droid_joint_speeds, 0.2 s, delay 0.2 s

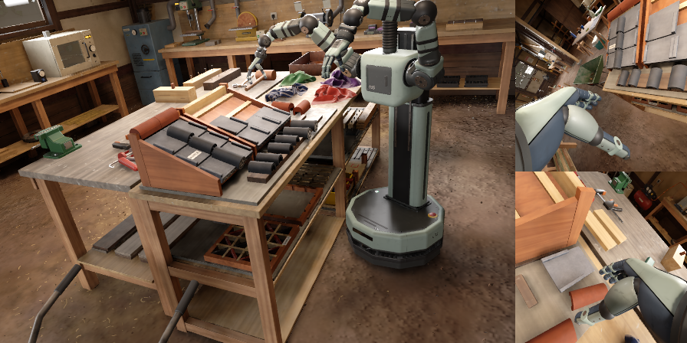R joints 147 21 -74 77 -58 -34 30, 402 -585 1004, -2 31 -95, 70 -67 -23, 74, tips 13 -4 104, 18 83 106, 3 83 105, -10 83 102. L joints 158 15 53 81 67 -33 -26, 518 117 1147, 0 0 -100, -100 0 0, 81, tips 13 10 103, 18 -89 104, 3 -89 105, -11 -90 102. Torso joints 609. Base. Camera 1565 1206 1516, -46 -77 -44, -81 57 -14

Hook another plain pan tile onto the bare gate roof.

[-0.09, 1.01, 0.55, -1.05, -0.38, -0.36, -0.62, 0.09, 0.000, 0.000, 0.000, 0.000, 0.000, 0.000, 0.000, 0.000, 0.000, 0.000, 0.000, 0.000, 0.00, 0.00, 0.00, 0.00, 0.00, 0.00, 0.00, 0.00, 0.000, 0.000, 0.000, 0.000, 0.000, 0.000, 0.000, 0.000, 0.000, 0.000, 0.000, 0.000, 0.000, 0.000, 0.000, 0.00]
